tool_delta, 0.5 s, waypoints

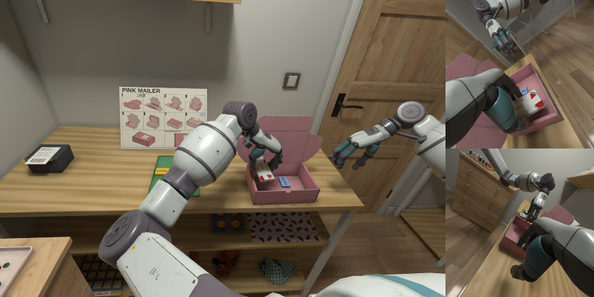R 506 498 664, -17 99 -1, -98 -17 -7, 50, tips 21 23 153, 30 93 155, 6 93 155. L 181 520 654, -3 99 10, -97 0 -22, 50, tips 21 -23 153, 30 -93 154, 6 -94 154. Base. Camera 649, 3 56 83, 100 -6 0

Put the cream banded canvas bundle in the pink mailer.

R500501500500500500501t500499500i500500500m500500500 L507450564502497515485t501488498i499508498m500504499 B500500500
